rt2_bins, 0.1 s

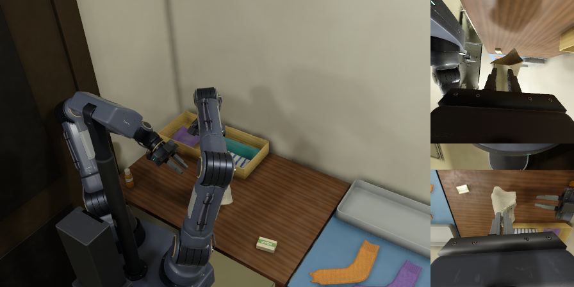R 363 -70 359, 0 0 -100, -8 100 0, 4. L 374 86 189, 0 -87 -49, 100 0 -1, 22. Base. Camera -607 -828 1376, 62 47 -63, 57 -82 -5

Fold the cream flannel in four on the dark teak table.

0 128 128 128 128 128 128 246 124 120 127 126 128 128 203 128 128 128
